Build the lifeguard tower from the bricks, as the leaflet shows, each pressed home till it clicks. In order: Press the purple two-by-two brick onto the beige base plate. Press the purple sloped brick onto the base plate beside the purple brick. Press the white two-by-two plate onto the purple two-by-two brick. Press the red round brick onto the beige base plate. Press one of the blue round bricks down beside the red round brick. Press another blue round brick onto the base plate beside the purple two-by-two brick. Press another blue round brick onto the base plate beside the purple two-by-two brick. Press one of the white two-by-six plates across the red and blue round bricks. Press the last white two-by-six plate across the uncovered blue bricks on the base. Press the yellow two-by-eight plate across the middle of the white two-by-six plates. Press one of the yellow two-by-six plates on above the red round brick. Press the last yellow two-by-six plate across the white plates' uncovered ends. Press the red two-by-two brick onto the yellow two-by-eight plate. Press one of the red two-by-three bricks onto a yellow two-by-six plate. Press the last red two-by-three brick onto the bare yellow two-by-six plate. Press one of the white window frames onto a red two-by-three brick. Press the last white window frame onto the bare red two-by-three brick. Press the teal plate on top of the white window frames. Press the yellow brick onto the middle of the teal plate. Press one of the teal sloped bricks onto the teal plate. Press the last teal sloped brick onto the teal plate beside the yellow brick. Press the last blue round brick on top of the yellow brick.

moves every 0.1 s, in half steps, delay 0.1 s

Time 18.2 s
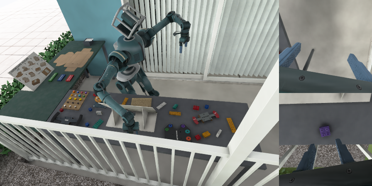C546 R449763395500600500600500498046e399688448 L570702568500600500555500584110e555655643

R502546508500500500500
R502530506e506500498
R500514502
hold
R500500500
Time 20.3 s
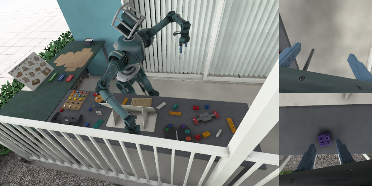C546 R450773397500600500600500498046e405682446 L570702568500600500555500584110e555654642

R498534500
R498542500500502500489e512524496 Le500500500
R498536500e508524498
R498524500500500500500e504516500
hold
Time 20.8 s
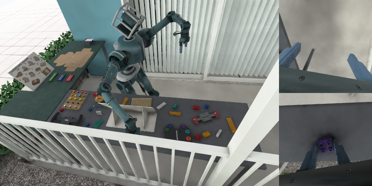C546 R449782397500600500600500497035e408686446 L570702568500600500555500584110e555654642

R502502500
hold
hold
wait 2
R500500500500500500465
R500498500
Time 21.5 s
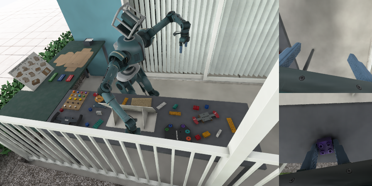C546 R449783397500600500600500497031e408687446 L570702568500600500555500584110e555654642

R500488500e490504504
R500474498e480506505
R498456498e474498507
R498436494
R498416490
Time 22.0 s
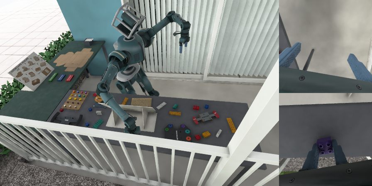C546 R449776397500600500600500497030e405687446 L570702568500600500555500584110e555654642

R496400488
R496392492
R498390496
R500390498
R500390500
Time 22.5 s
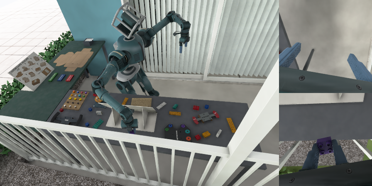C546 R448748394500600500600500497030e398683449 L570702569500600500555500584110e555654643

R502390502
R502392506
R507392514e506476500
R515396529e506474500
R526408547500506502500e506478500
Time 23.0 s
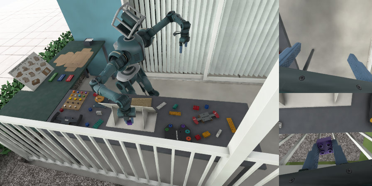C546 R449719397500600500600500497030e397678449 L570702568500600500555500584110e555654643

R534424563502516502500e506482500
R543446578502524500500e504486500
R548464590500528500500
R550484594500530500500
R552494598502532500500
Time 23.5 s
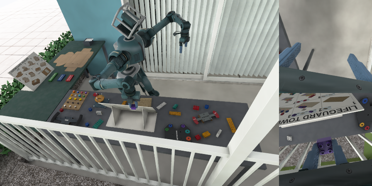C546 R460703416499600499598500479030e397674449 L570702569500600500555500584110e555654642

R554502598502532498500
R554508598502532498500
R552518596502532500500e522484495
R552528594502532500500e526480495
R550540590500532498500
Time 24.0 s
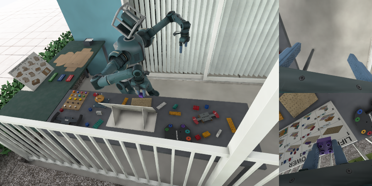C546 R474705442499600500588500452030e401672448 L570702568500600500555500584110e555654642

R549552588500532498500
R545562582502532500500
R543570576502532500500
R539578570502530498500
R537584566502530498500
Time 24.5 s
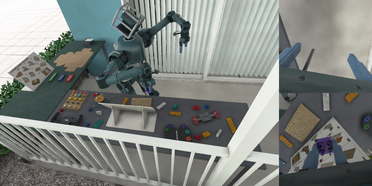C546 R486720463499600500570500429030e411669446 L570702568500600500555500584110e555654642

R534586561500532498500
R534590559500532498500
R534590559500532498500
R532588557500532500500
R530584553500530500500
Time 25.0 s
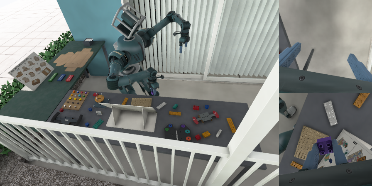C546 R495744480500600500547500412030e427672445 L570702568500600500555500584110e555654642

R526572545500526498500e564522507
R519552535502520498500e548516508
R511532522500512498500
R506514510500506500500
hold
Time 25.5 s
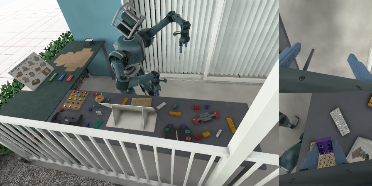C546 R500758489500600500531500405030e443678446 L570703568500600500555500584110e555654642

hold
hold
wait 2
B495498490
B487496472
B479494454
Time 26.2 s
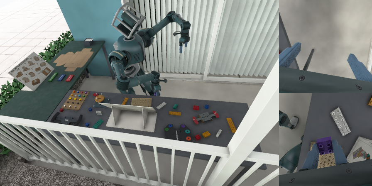C546 R499758489500600500529500404030e442678446 L570703568500600500555501583110e555654642

B475493444
B474493443
B478494453
B485496468
B493498485
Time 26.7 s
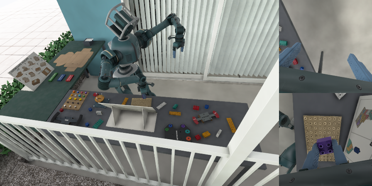C546 R470758485500600500512500401030e406678454 L554702550500600500570500572110e553654625

B495496485
B491490471
B484484452
B481481443
B481482444
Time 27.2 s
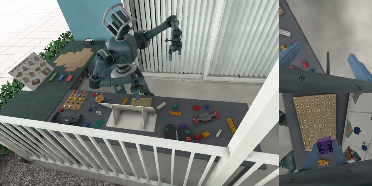C546 R454758483500600500501500400030e387678458 L544703538499600500577501564110e551654614

B484486455
B489491471
hold
hold
hold
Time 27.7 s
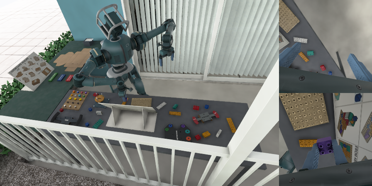C546 R430758482500600500487500401030e361678467 L527702524500600500585500553110e545654598

hold
R498500500
hold
hold
R510506502
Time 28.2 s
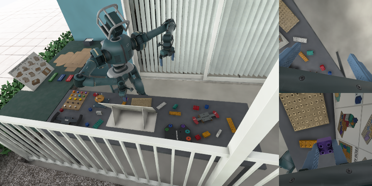C546 R431758482500600500488500401030e361678466 L528702524500600500585500553110e545654598

R520512507
R539524514
R557534518
R571544523
R575548525
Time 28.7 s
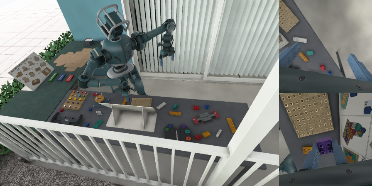C546 R438763485500600500488500401030e371681465 L528702524500600500585500553110e545654598

R569552525
R557552520
R534542511
R514530505
R504516500e510504502
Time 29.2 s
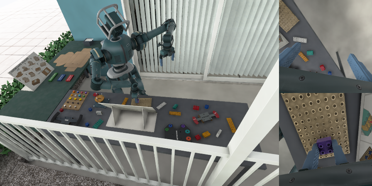C546 R454776490500600500488500401030e390690466 L528702524500600500585500553110e545654598

R500504500
hold
hold
R500504500
R500508500
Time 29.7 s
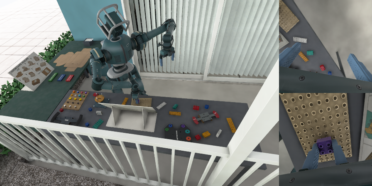C546 R455778490500600500488500401030e391690466 L528702524500600500585500553110e545654598

R498510502
R498508502
R500508500
R500508500
R500510500
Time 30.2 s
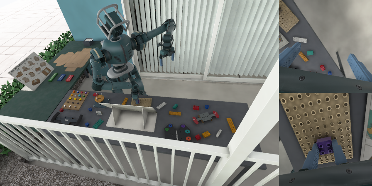C546 R454780490500600500488500401030e391692467 L528702524500600500585500553110e545654598

R498514502
R498518502
R498520502
R498526502
R496530502
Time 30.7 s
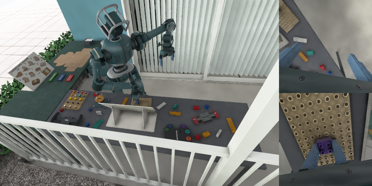C546 R455781490501600500488500401030e391692467 L528702525500600500585500553110e545654598

R496534502
hold
R496536502502500500500
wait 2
R498518502
R498504502
R500502502
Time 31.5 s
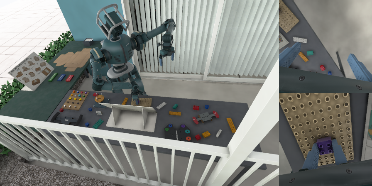C546 R455781490501600500488500401030e391693467 L528702525500600500585500553110e545654598

R500500502500500500510
R500500500500500500509
hold
hold
R500498500
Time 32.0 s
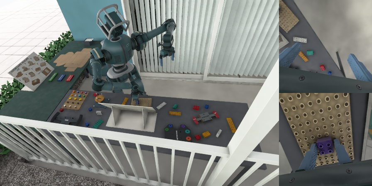C546 R455781490501600500488500401039e391692467 L528702524500600500585500553110e545654598

R500488500
R500474500
R500464500
R498456500500502500500
R498438500500504500500
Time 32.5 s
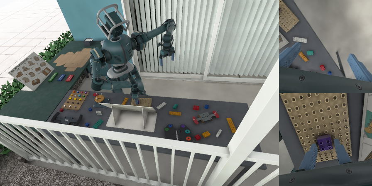C546 R454776490501600500488500401039e390690466 L528702524500600500585500553110e545654598

R494418500500506502507e486450497 Le500500502
R488400502500508502500e476438497
R480394501500508500500e468438501
R470396501500508500500
R456398500500508502500
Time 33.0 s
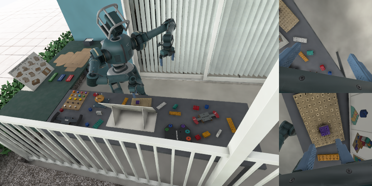C546 R451751490501600500481500402046e381674466 L528703524500600500585500553110e545654598

R438410502500510502500
R422424503500510500500
R406448502502508500500
R396466498502508502500
R392478490500508502500e377504531
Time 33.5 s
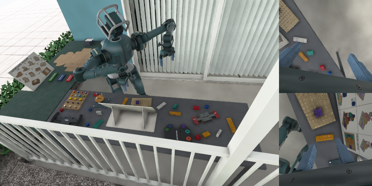C546 R434732491501600500474500403046e363667468 L528702524500600500585500553110e545654598

R391480482500508500500
R393484468500508500500
R402486454502508502500
R418488447502508502500
R434490445500508502500
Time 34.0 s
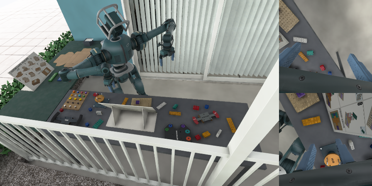C546 R407726484501600500467500406046e331673480 L528702524500600500585500553110e545654598

R452494454
R462496458500504502500
R456498448500506502500
R443498434500506500500
R431500423500508500500
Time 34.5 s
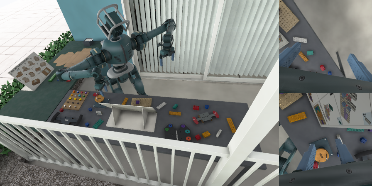C546 R391724469500600500461500408046e318680491 L528702524500600500585500553110e545654598

R427506419500508500500
R425512415498508500500
R427518417498508502500
R429528419500510502500
R431540421500510500500
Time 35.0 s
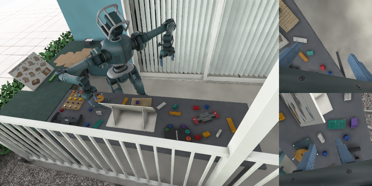C546 R374726450500600500455500411046e314683495 L528702524500600500585500553110e545654598

R435554425498508500500
R441566432498508500500
R450578440498508500500
R458588448498508502500
R468598459498508502500e519498479 Le500500502
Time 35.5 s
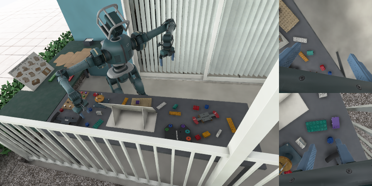C546 R357741431501600500448501415046e315684494 L528702524500600500585500553110e545654598

R477606469500508500500
R487600479498508500500
R490594490498508500500
R496570494498506500500
R500544498
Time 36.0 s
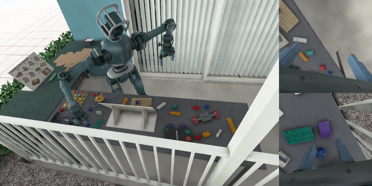C546 R350767424500600500442500419046e321685488 L528702524500600500585500553110e545654598

R502520500500502500500
hold
hold
hold
R504508496496500494500
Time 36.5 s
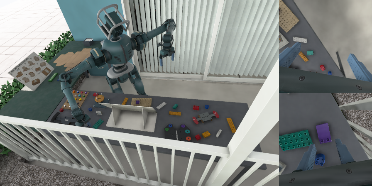C546 R350773424500600500441500420046e323686486 L528702524500600500585500553110e545654598

R510518492492500490500
R512526490489502486500
R514528491489502484500
R510528492492500490500
R506526496496500496489
